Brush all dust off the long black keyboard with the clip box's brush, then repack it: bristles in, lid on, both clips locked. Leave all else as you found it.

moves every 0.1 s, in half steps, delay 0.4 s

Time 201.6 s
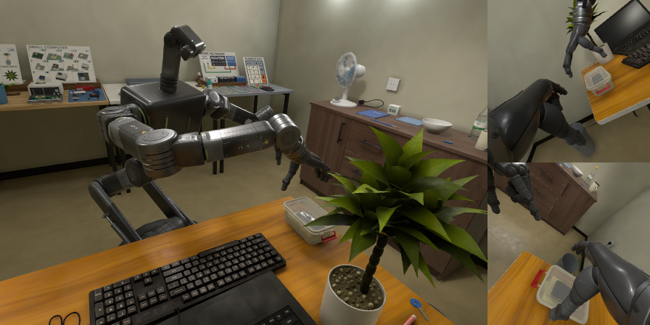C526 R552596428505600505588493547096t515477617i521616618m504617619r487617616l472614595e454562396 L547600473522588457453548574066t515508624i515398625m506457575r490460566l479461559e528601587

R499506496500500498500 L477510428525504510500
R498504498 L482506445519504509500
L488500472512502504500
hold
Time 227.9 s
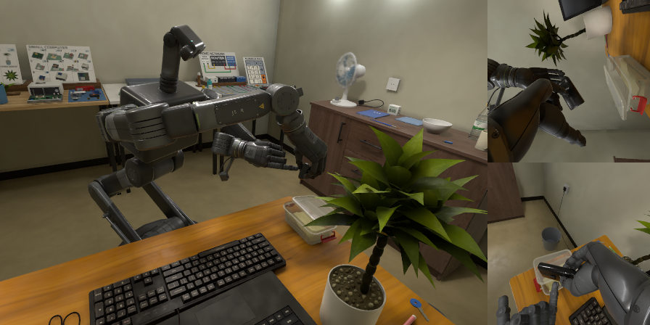C526 R549578417498594533592515462012t517533624i521560626m504560625r488560621l473556610e451545397 L540586435596526513479534592066t515509624i515398625m506457574r490460566l479461559e523611515

L510512528i500503501
Rt499526489i499480492m500492496r500499500 L510512526
L510510524i501506502
Li501505502
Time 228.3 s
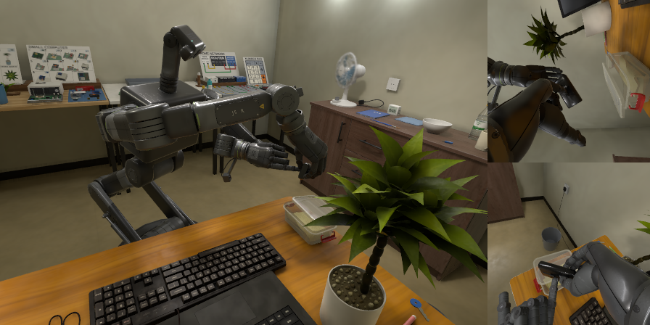C526 R549578417499594533591515462012t517533624i521560626m504560625r488560621l473556610e451545397 L542587437596526513479534592067t515509624i515396624m506457574r490460566l479461560e523611516

L491496509
L466490511e496496487
L460488512
L472488508i500499500
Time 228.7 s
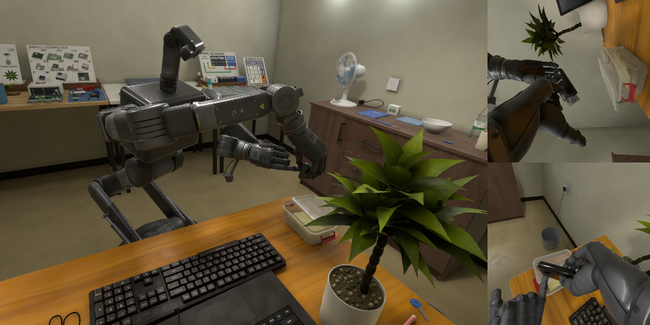C526 R549578417499594533591515462012t517533624i523560626m504560625r488560621l473556610e451545396 L544590441596525513479534592067t515508624i515397625m506457574r490460566l479461560e524613521

Li500497499
hold
Li500498499
R494498499498498500500 L501498506
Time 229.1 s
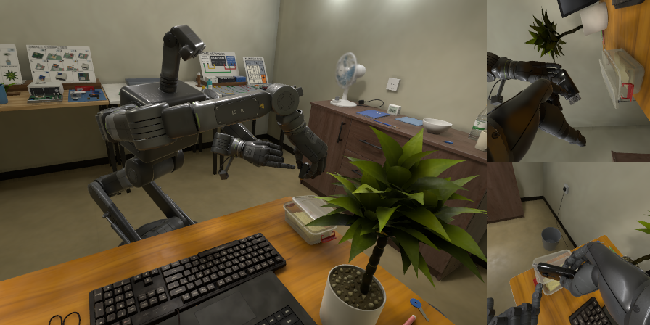C526 R549578417498594533591515462012t516533624i523559626m504560625r488560621l473556610e451545396 L538588443596526513478534592064t515508624i516402626m506457574r490460566l479461560e524613520

R472498484486490502500 L511498534498506498500
R447500463473484502500 L525500563498510498500
R433500451467478503500 L532502582498514498500
R429500450465476503500e442490467 L530502580498514498500e529498612
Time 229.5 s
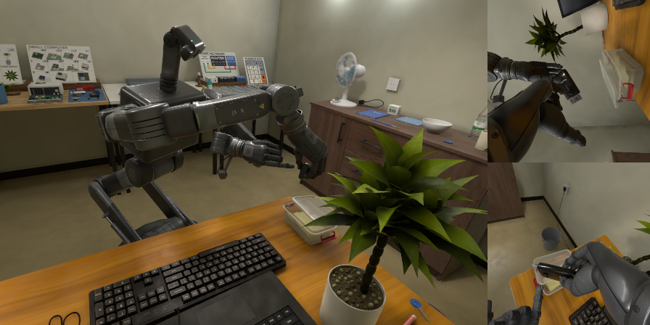C526 R549578417498594533592515463012t516533624i523559626m504560625r488560621l473556610e451545397 L538588443596526513478534592066t515508624i516399625m506457574r490460566l479461560e524613520

R429502448465476503500e438490468 L518500553
R429502448465478503500e440494470 L506498523
R429504446467478503500e440498472
R427506448467478505500e439502474
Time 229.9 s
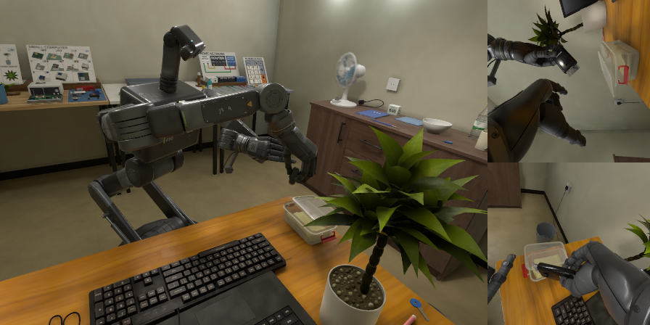C526 R539579409494599516595510471012t516533624i523559626m504560625r488560621l473556610e444544392 L543589455597525506485535593066t515508624i516398625m506457574r490460566l479461560e528615533

R429508450465478505500e437504476
R429510450465478503500e433506477
R429512450465476503500e428510479
R427514450467476503500e426514480
